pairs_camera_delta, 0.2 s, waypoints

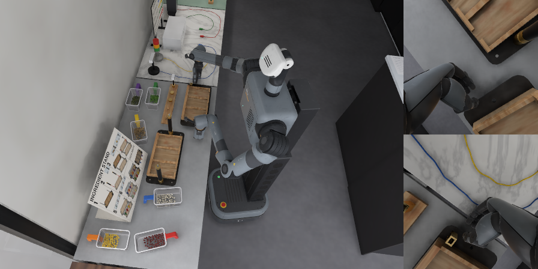R -51 -397 1948, -12 99 12, 3 -12 99, 20, tips 17 29 124, 25 65 125, 6 65 124, -13 40 67. L -25 -31 1717, 5 -28 96, 10 -95 -28, 20, tips 17 -29 124, 25 -65 125, 6 -65 125, -13 -40 67. Base. Camera 1462, 5 -54 -84

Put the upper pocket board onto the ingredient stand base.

R: position x=-3 y=+16 z=-8 rotation rx=+0.0 ry=+0.0 rz=-0.1 grip=+1 thumb thumb_x=+0 thumb_y=+0 thumb_z=-1 index index_x=+0 index_y=+0 index_z=+0 middle middle_x=+0 middle_y=+0 middle_z=+0 ring ring_x=+0 ring_y=+0 ring_z=-1 | L: position x=+1 y=-17 z=+12 grip=+1 thumb thumb_x=+0 thumb_y=+1 thumb_z=+0 index index_x=+0 index_y=+0 index_z=+0 middle middle_x=+0 middle_y=+0 middle_z=+0 ring ring_x=+0 ring_y=+0 ring_z=+0
